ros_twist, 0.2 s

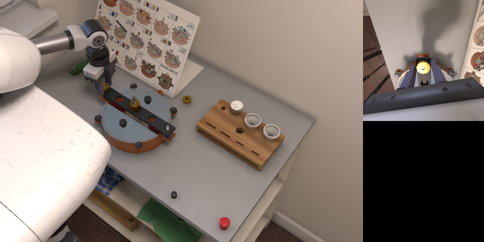R 602 247 931, 0 0 -100, 99 17 0, 38. Base. Camera 10 -496 1949, 49 36 -80, 59 -80 1

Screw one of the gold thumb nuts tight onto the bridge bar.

twist: {linear: {x: 0.000, y: 0.000, z: 0.000}, angular: {x: 0.00, y: 0.00, z: 2.12}}
gripper: {position: 0.038}
cmd_vel: {linear: {x: 0.000, y: 0.000}, angular: {z: 0.00}}
